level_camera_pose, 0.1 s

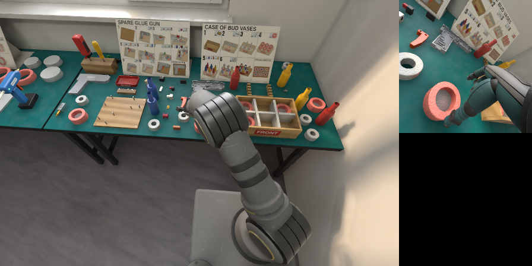R 23 685 527, 1 100 0, 50 0 87, 61, tips 12 -11 103, 13 89 104, 5 37 62. Base. Head 4 57. Camera 771, 0 84 54, 100 0 0
R506671382501600500550500587061t500500500i500500500m500500500 B500500500 E500500

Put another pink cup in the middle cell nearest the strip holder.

R505673382500600500548500588061i500499500
